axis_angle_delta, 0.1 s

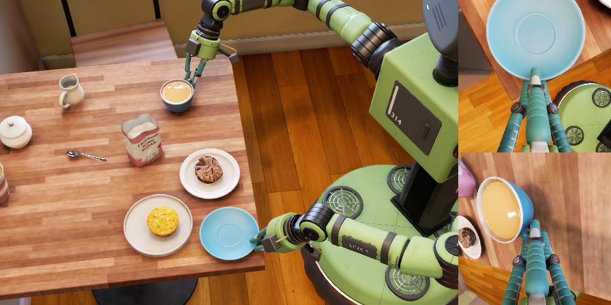R 452 -506 735, 52 20 -83, -7 -96 -28, 14. L 564 5 715, 32 -46 -83, -47 -83 29, 13. Camera 993 564 2070, -31 -49 -81, -84 54 -1

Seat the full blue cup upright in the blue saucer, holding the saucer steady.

right position: 0.0 0.0 0.5; rotation: 0.43 -0.90 -0.01 0.9; gripper: 0.0
left position: 0.0 0.0 0.0; rotation: 0.88 0.45 -0.16 0.3; gripper: 0.0
